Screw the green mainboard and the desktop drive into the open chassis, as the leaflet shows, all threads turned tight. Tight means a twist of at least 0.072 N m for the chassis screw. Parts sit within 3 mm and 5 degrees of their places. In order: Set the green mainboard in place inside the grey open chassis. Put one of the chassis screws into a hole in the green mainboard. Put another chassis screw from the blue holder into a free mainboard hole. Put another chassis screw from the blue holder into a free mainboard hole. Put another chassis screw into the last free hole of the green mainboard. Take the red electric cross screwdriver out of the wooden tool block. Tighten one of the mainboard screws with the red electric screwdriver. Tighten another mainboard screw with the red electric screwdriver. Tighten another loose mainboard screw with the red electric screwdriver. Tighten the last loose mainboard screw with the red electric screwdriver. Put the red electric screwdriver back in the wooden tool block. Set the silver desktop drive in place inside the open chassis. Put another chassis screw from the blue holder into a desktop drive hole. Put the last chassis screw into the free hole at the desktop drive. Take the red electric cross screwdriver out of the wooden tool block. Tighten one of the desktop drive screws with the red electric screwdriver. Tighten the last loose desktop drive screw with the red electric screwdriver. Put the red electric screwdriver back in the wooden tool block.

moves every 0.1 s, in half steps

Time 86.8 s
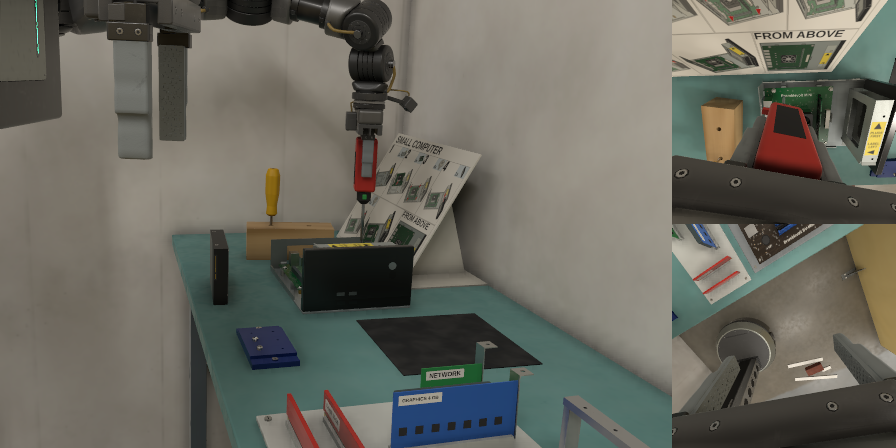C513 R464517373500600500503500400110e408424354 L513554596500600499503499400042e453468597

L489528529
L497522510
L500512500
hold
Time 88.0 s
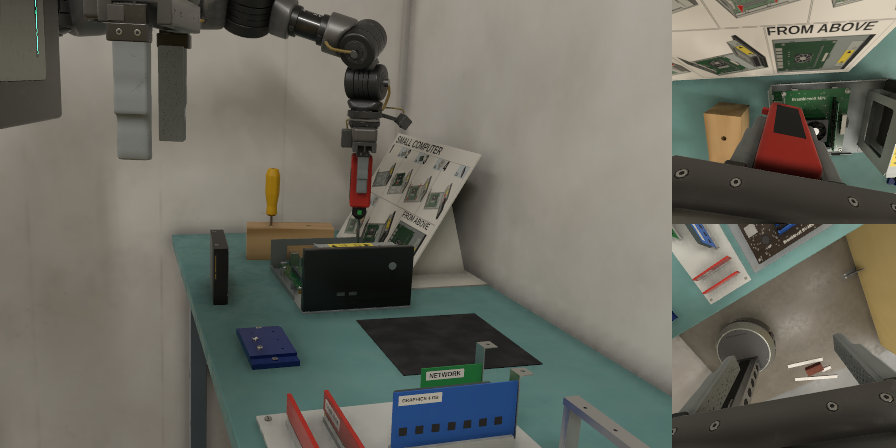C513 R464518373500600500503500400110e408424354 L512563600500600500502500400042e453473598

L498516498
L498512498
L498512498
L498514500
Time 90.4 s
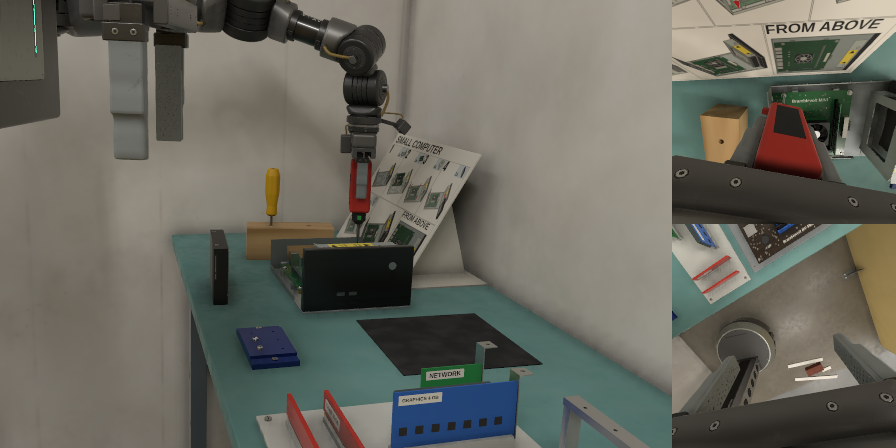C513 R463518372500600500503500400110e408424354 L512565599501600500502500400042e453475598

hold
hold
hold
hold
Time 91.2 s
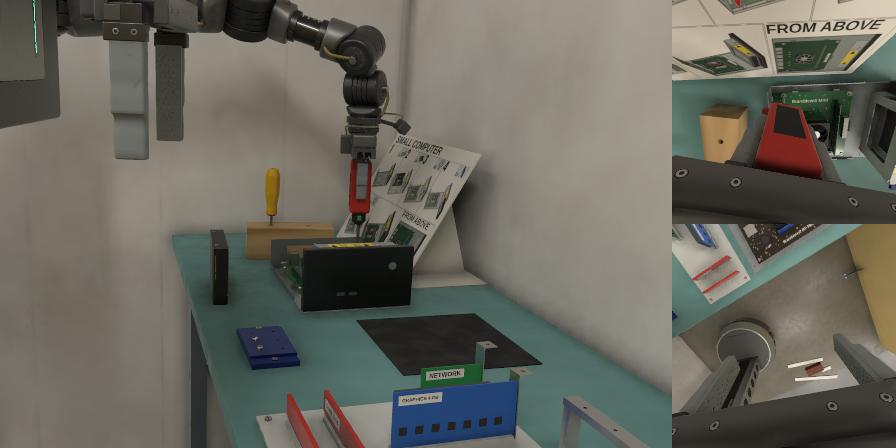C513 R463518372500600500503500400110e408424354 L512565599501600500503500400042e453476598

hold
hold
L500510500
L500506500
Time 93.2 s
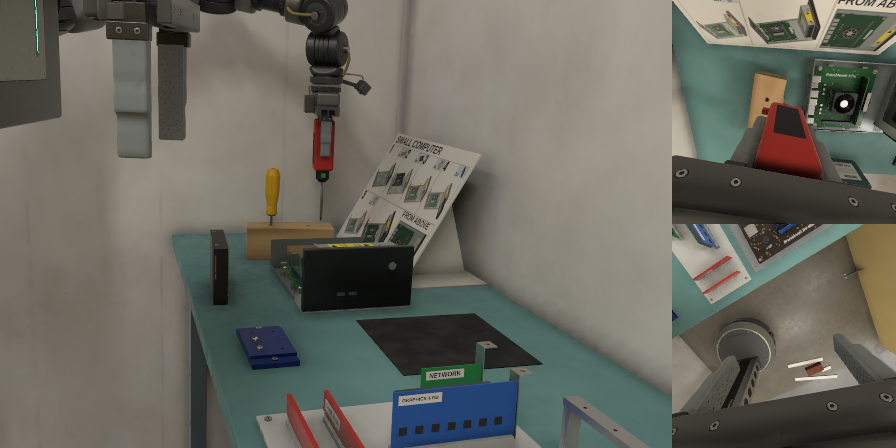C513 R464517373500600500503500400110e408424354 L490547619500600500511500401042e433462621

L438500550500512500500e442500548
L461500530500508500500
L483498512
L494500505
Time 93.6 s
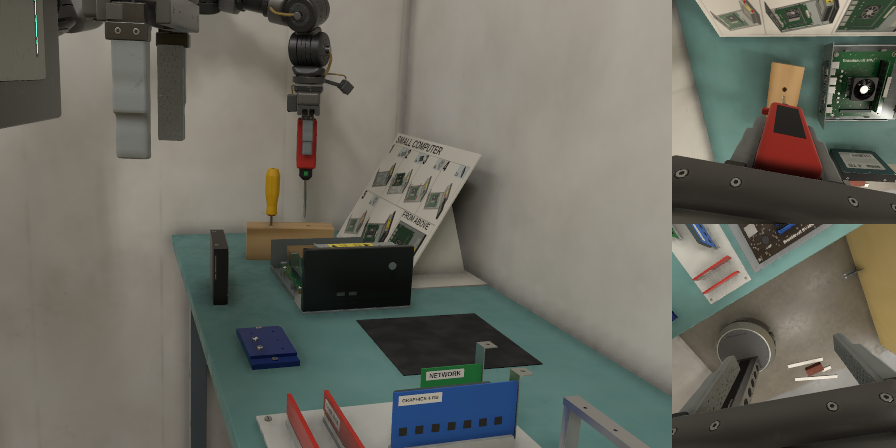C513 R464517373500600500503500400110e408424354 L482547624501600500506500400042e423463629

L500498500500500502500
hold
hold
L504502500
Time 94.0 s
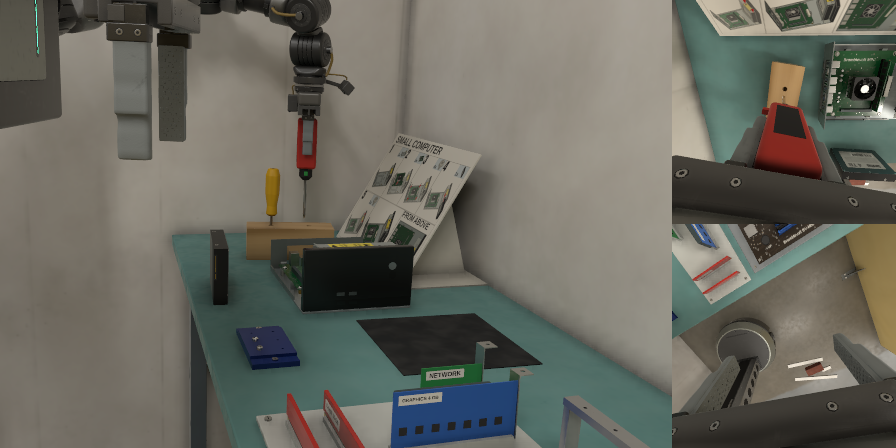C513 R464518373500600500503500400110e408424354 L483547625500600500506500400042e424462628

L510508499
L512516501
L510522501
L506530499
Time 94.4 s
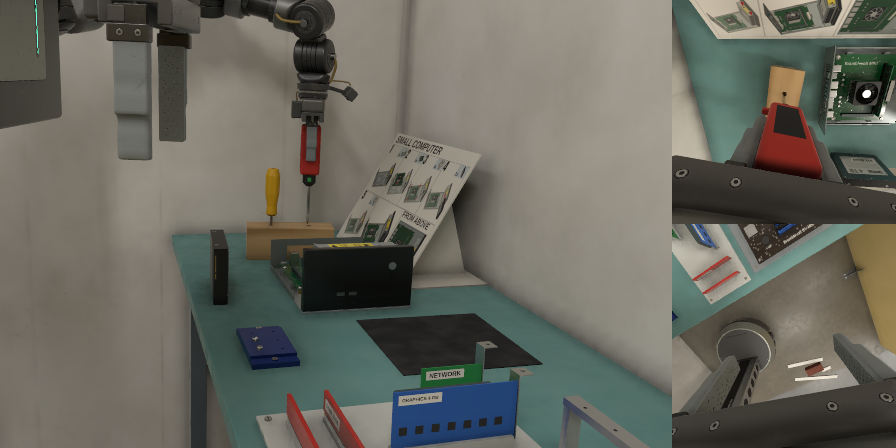C513 R464518373500600500503500400110e408424354 L485551625500600500506500400042e426464627

L502536498
L500544500
L498552500
L498554500
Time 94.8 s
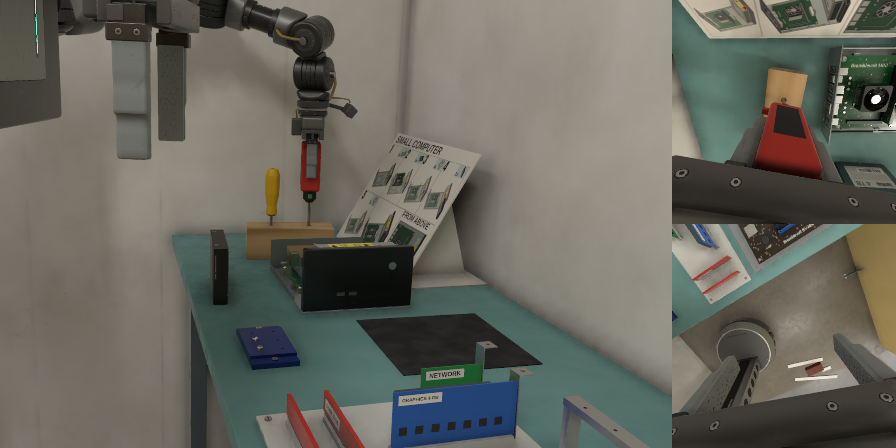C513 R464518373500600500503500400110e408424354 L485559625500600500506500400042e427469627

L498548500
L498532500
L498516498
hold
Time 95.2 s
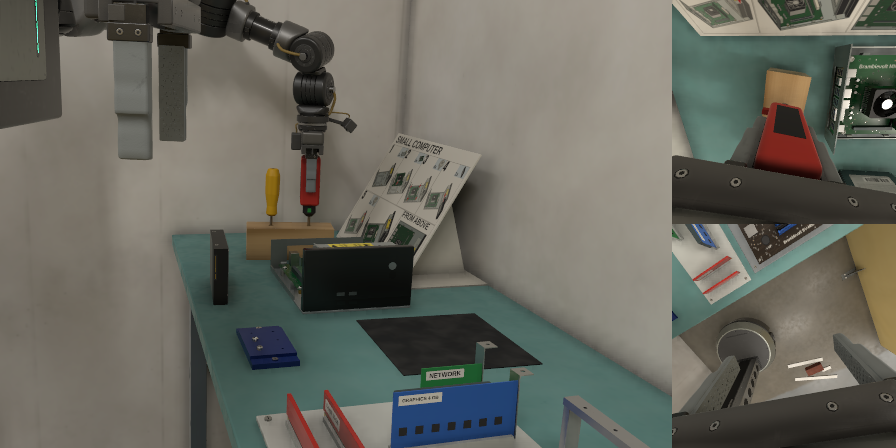C513 R464518373500600500503500400110e408424354 L485567625500600500506500400042e429473627

L498498498500500500500
hold
hold
L498500498500500500524
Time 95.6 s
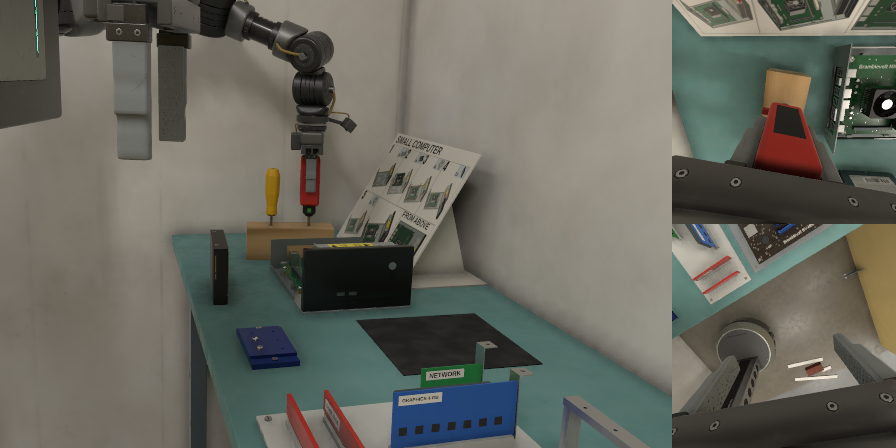C513 R464518373500600500503500400110e408424354 L485567625501600500506500400042e428473627

hold
hold
hold
hold
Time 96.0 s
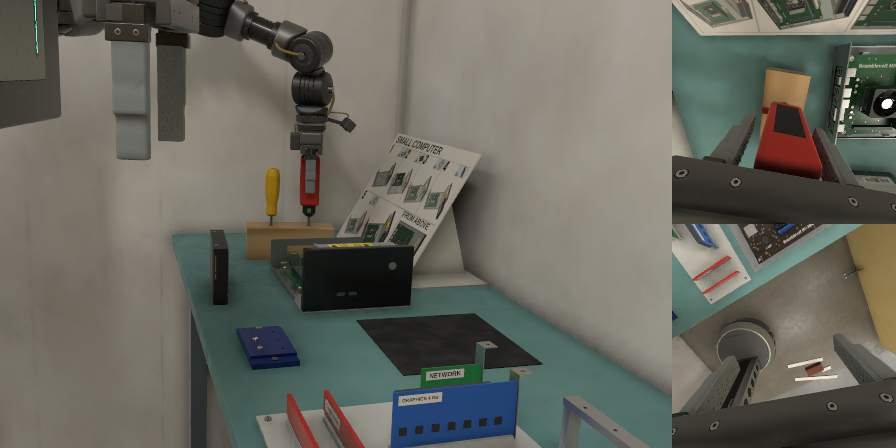C513 R464518373500600500503500400110e408424354 L485567624501600500506500400066e428473627

hold
hold
L500500500
hold
hold
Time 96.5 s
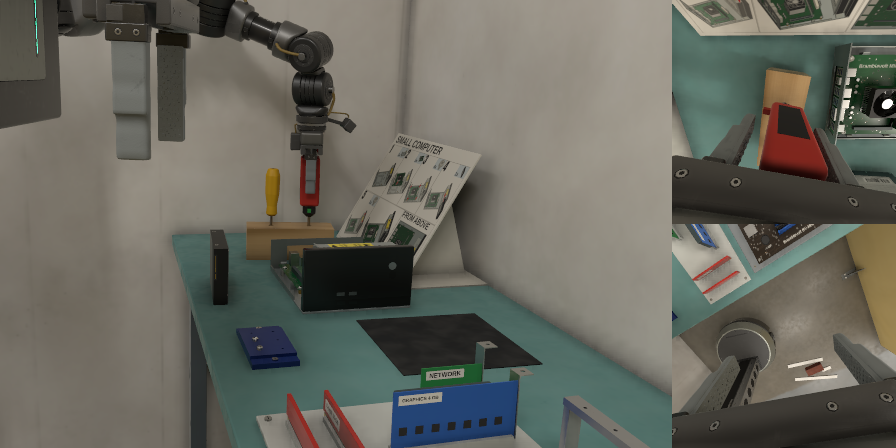C513 R464518373500600500503500400110e408424354 L485567625501600500506500400066e428473627

L500486500
L500468500
L500446500
L500432500
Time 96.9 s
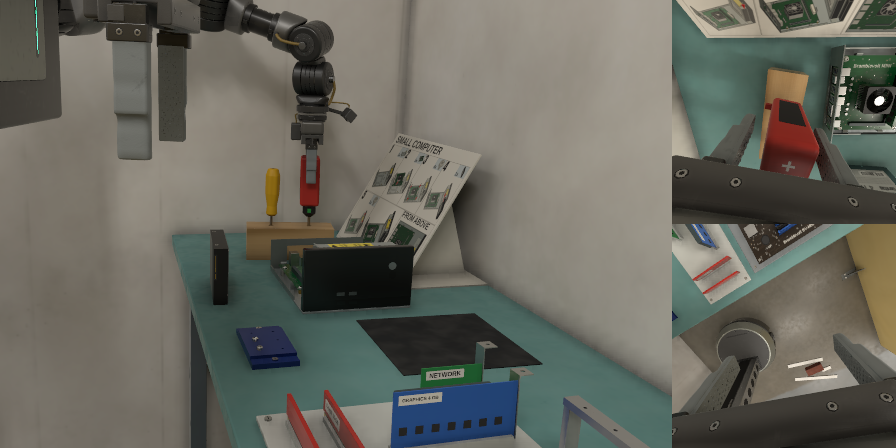C513 R464518373500600500503500400110e408424354 L485560625501600500506500400066e427471627

L500424500
L498424498
L493434489500506502500e492458497
L484444475500516502500
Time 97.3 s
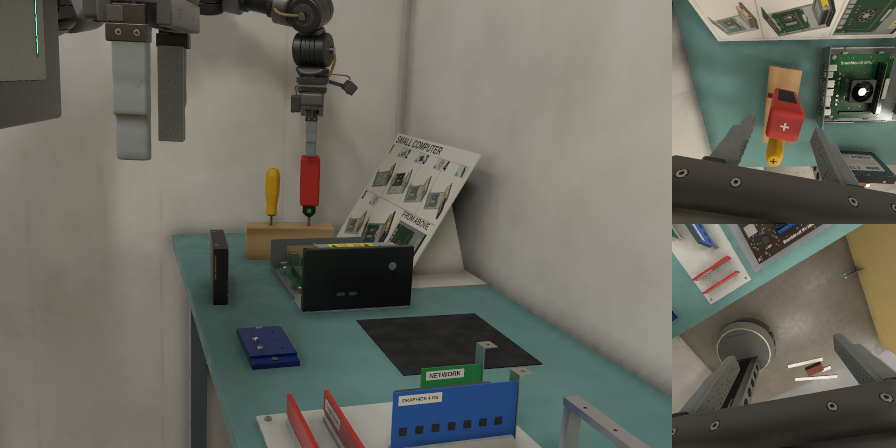C513 R464518373500600500503500400110e408424354 L484546623501600500503500400066e425463627

L467464449500532502500
L453482424500548500496e471474513
L443500409500558500500e479478508
L441512407498560500493e486488505
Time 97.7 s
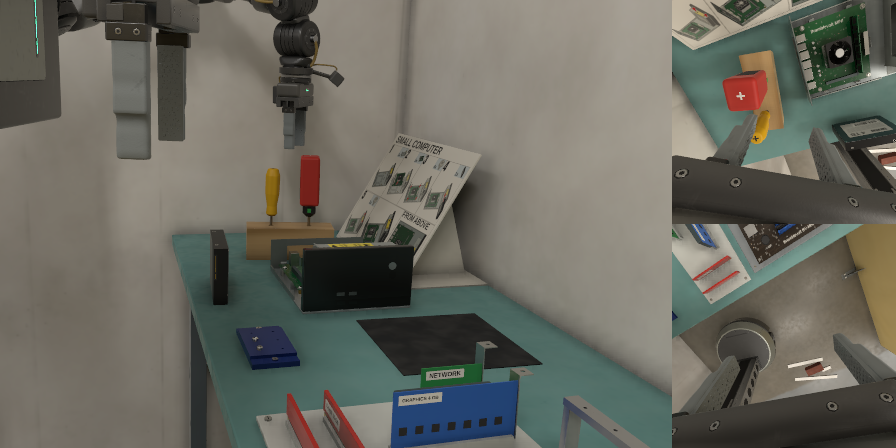C513 R463518373500600500503500400110e408424354 L475543608501600501471501404059e421457629

L443530409498558502500
L445546411498554502497
L447556413500554502500
L448560415498554500500
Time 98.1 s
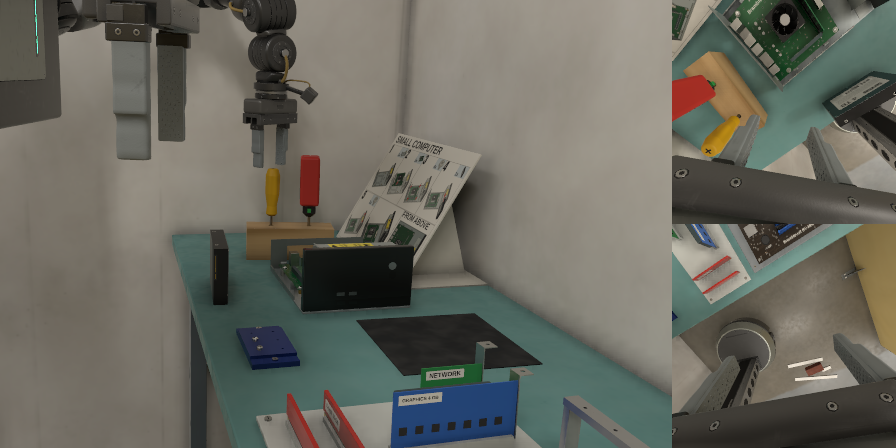C513 R464518373500600500503500400110e408424354 L464552591500600501437501422056e422459629

L448558417498552500500
L446560415498552500500e544522472
L450558416498552500500
L448558417498554500500
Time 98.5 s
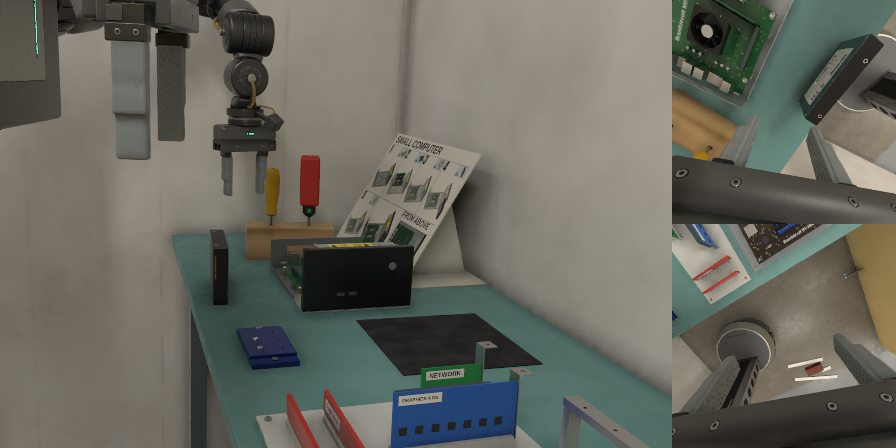C513 R464518373500600500503500400110e408425354 L454564574500600500413500450056e431464623

L450556420500550500500e558552456
L455554426500546500500e556560454
L469540447498532500500e539546464
L481524468498520500500
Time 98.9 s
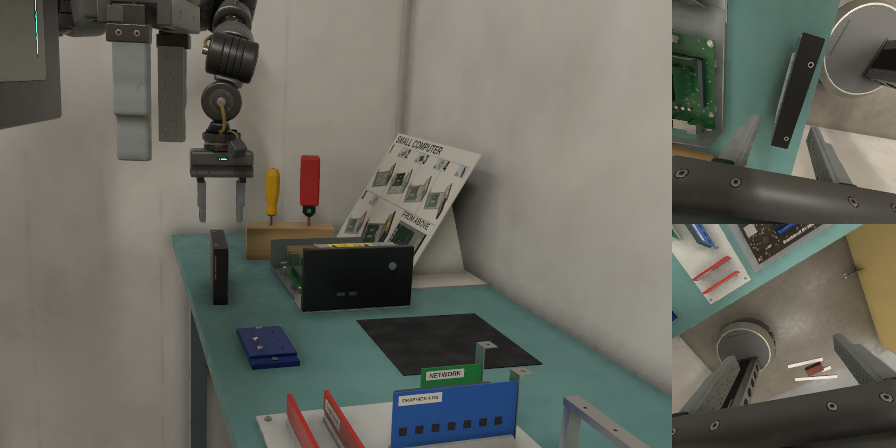C513 R464518372500600500503500400110e408425354 L446573561500600500403500476056e441474615

L491510489
L496504496
hold
hold
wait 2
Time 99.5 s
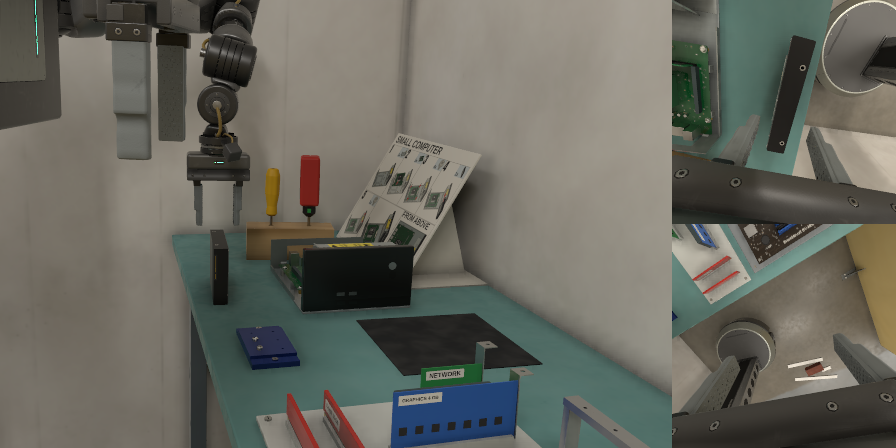C513 R464518373500600500503500400110e408425354 L445574560500600499402500478056e442475613

L499510508
L498526516
L495546529
L493560535
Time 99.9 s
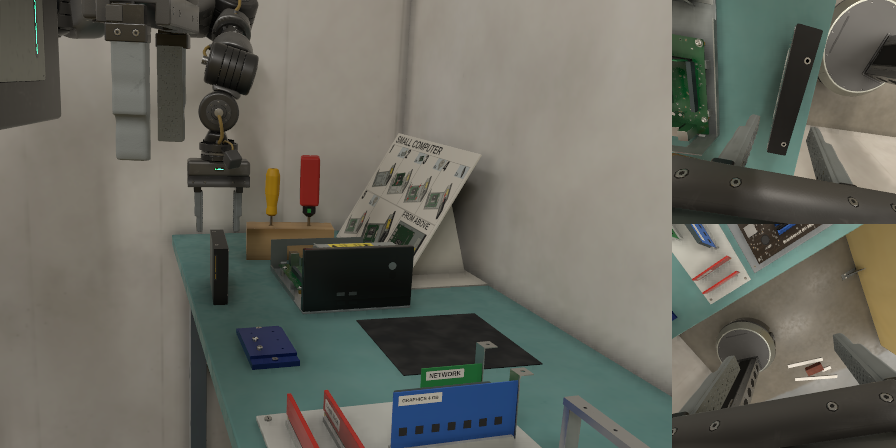C513 R464518372500600500503500400110e408425354 L444579563500600500402500478056e441479616

L491568537
L493568533
L494550525
L497530514
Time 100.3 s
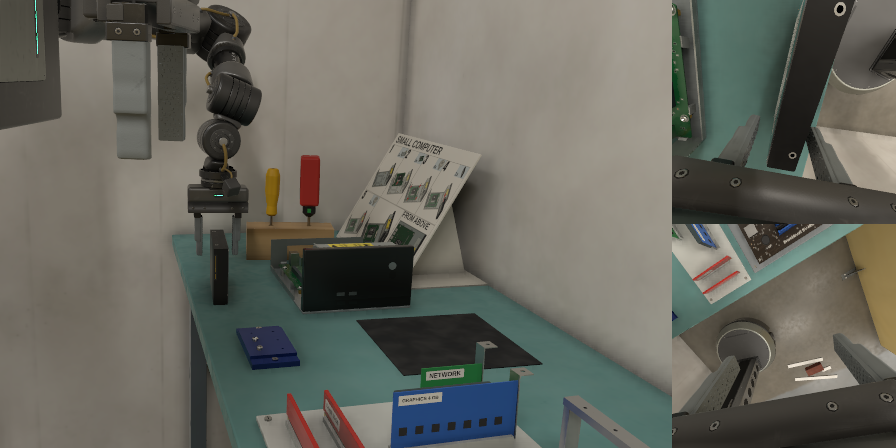C513 R464518373500600500503500400110e408425354 L443592569500600500402500478056e436488620

L499512506
hold
L500500500
L500500500500500500460
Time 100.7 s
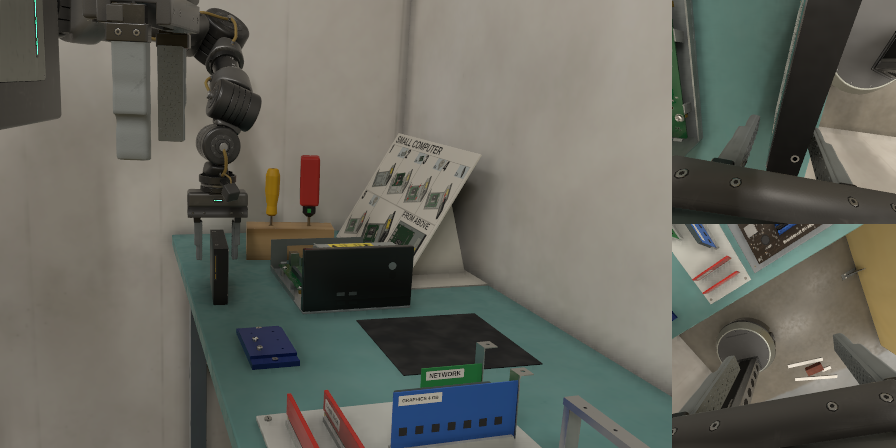C513 R464518373500600500503500400110e408425354 L443593570500600499402500478056e435489621

L500500500500500500460
L500500500500500500460
L500500500500500500464
hold
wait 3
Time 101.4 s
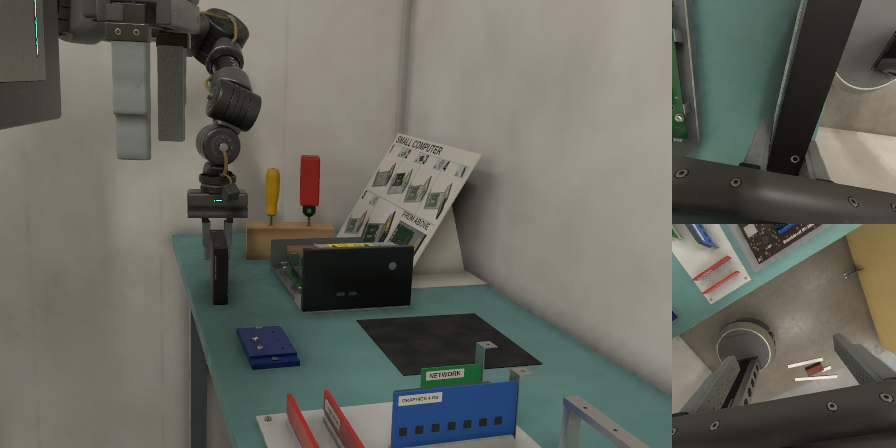C513 R464518373500600500503500400110e408425354 L443593570500600499402500478026e435490621

L500490500
L498482498500498500500
L495472486500490500500
L485470473498478500500
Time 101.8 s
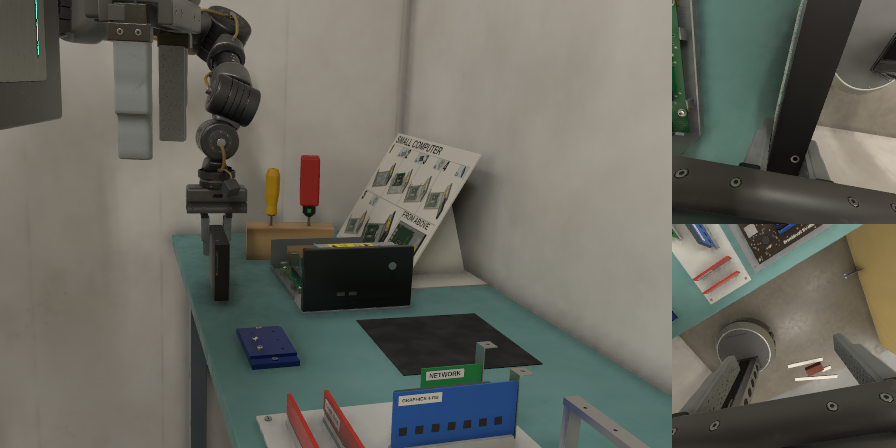C513 R464518373500600500503500400110e408425354 L442590569500600501403500474026e436488620

L478474460498462500500
L473484450498452498500
L475494446498448498500
L477496446498448500500
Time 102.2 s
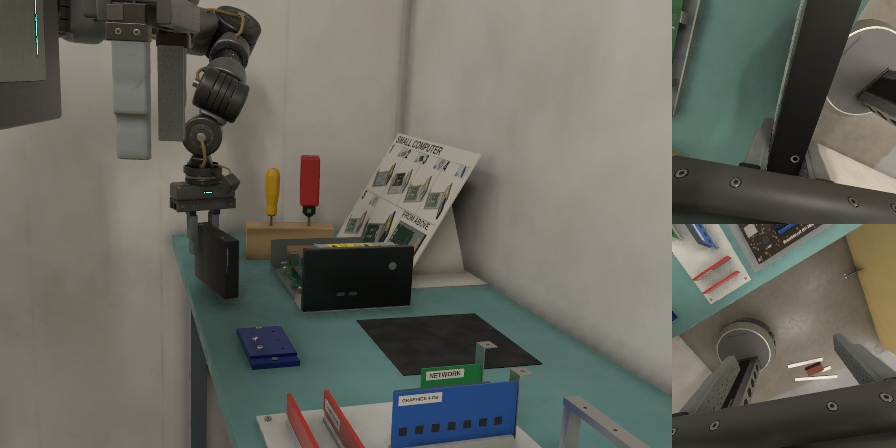C513 R464518373500600500503500400110e408425354 L437588560500600501417501444026e442488613

L481496446496446500500
L485496445496446498500
L491496447496446498500
L495494448496448498500
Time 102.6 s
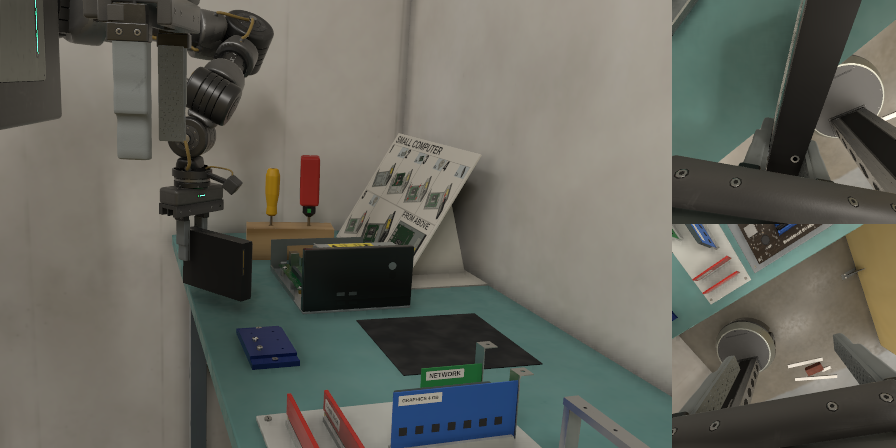C513 R464518373500600500503500400110e408425354 L435588549500600500444500417026e450491603

L503494449498446498500
L509494449498446498500e534496436
Re500500500 L517496448498446498500e530492439
L521494450498448498500e521492446
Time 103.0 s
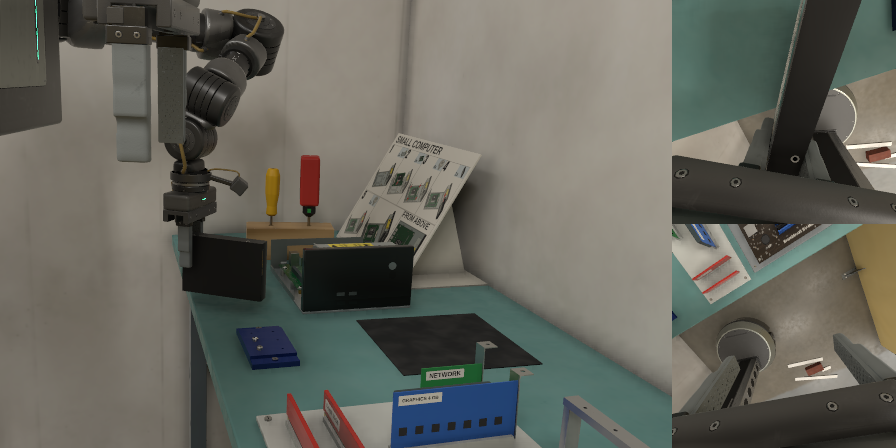C513 R464518373500600500503500400110e407426354 L436588541500600500474500404026e456491591

L527492449498446496500
L528498453500446496500
L534496455500448496500
L534494457500454498500
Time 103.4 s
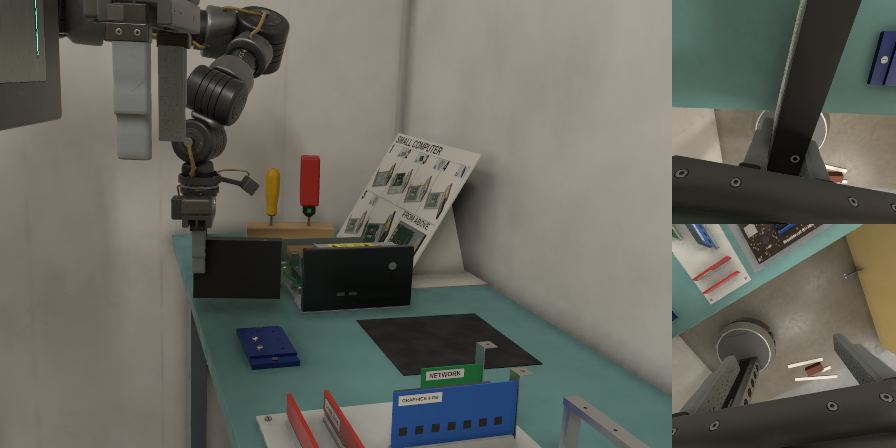C513 R464518373500600500503500400110e408425354 L442587531500600500511500401026e460490582

L527496467500464498500
L518496478500476496500
L507496491
hold
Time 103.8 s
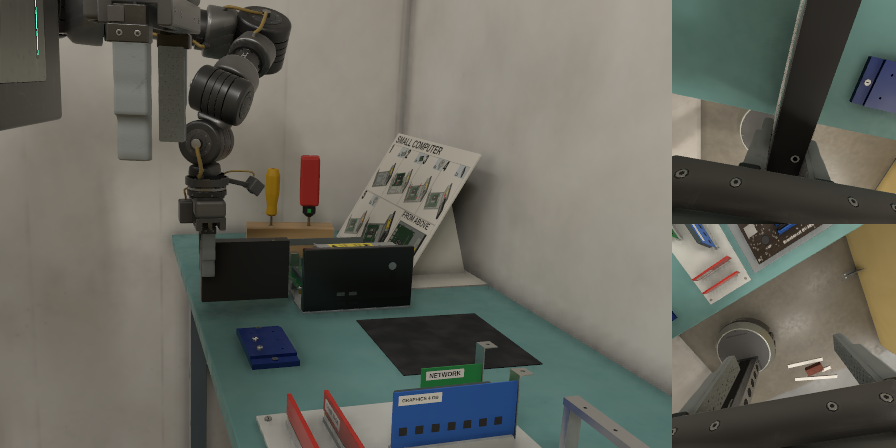C513 R464518373500600500503500400110e408425354 L446587526501600499529499404026e461490578

L500496502502500498500
hold
hold
L510500503
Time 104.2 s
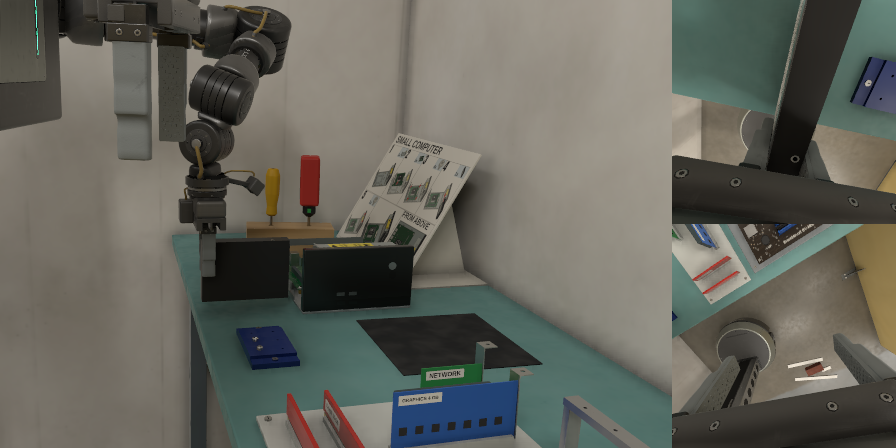C513 R464518373500600500503500400110e408425354 L446587526500600500529500404026e461490578

L521504508
L533510513
L542514516
L542512514
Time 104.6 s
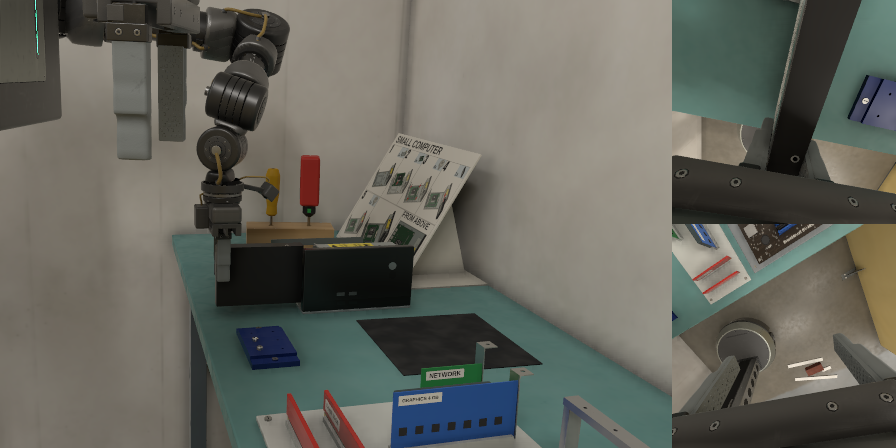C513 R464518373500600500503500400110e408425354 L453590528500600500529500404026e460491581

L533508511
L525504508
L523502506
L523500506
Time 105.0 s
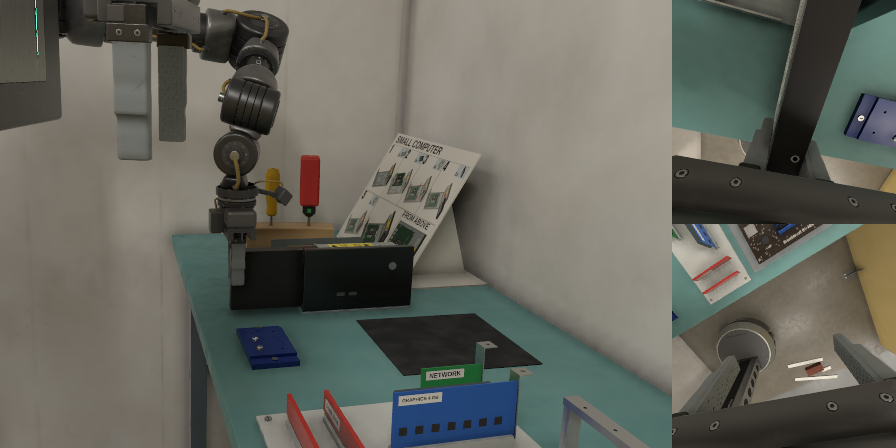C513 R464518373500600500503500400110e408425354 L458592530500600500529500404026e459492582

L523500508
L523500508
L525498510e500490500
L533498511e500488502
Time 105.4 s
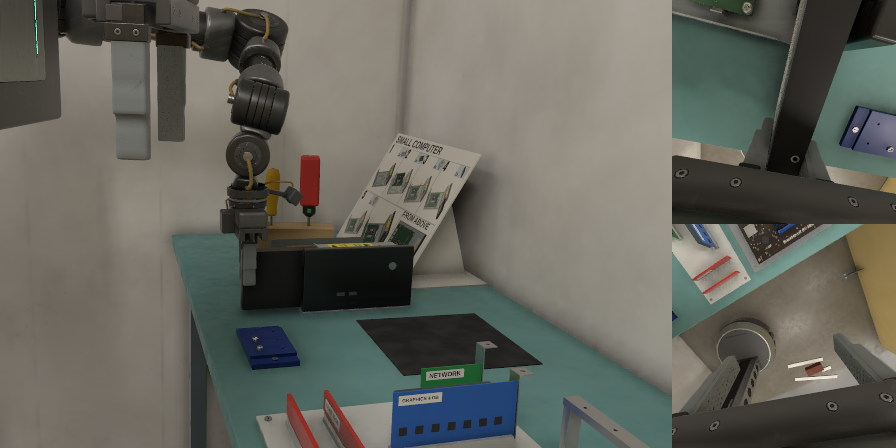C513 R464518372500600500503500400110e408425354 L463592531501600500528500404026e459491583

L542498514
L550498515500498498500
L554498517
L556498519
